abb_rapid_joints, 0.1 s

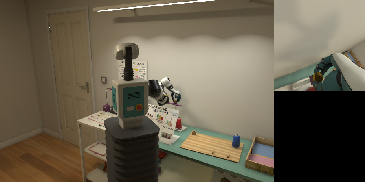R joints 47 35 54 -13 -101 80, 458 -641 267, 0 1 -100, -34 -94 -1, 18, tips 13 30 124, 25 62 125, 4 64 125, -10 43 56, -22 42 51. Torso joints 451. Base. Camera -1302 430 912, 90 -34 -26, -36 -93 -2
MoveAbsJ [46.5,35.4,53.6,-13.2,-100.7,80.3], vmax, fine, tool0;
g_MoveTo 18.0;
Set_thumb [13.2,29.8,123.9];
Set_index [25.2,61.6,125.0];
Set_middle [4.5,63.9,124.6];
Set_ring [-10.0,43.2,55.5];
Set_little [-21.9,41.7,50.7];
Set_torso [451.4];
Set_base [0.0,0.0,0.0];

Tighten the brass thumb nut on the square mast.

MoveAbsJ [52.5,33.7,44.3,-17.5,-101.8,86.9], vmax, fine, tool0;
g_MoveTo 2.9;
Set_thumb [19.2,58.8,112.9];
Set_index [21.2,48.6,120.0];
Set_middle [5.5,49.9,118.6];
Set_ring [-10.1,43.5,55.4];
Set_little [-21.4,41.4,51.0];
Set_base [0.0,-0.1,0.0];
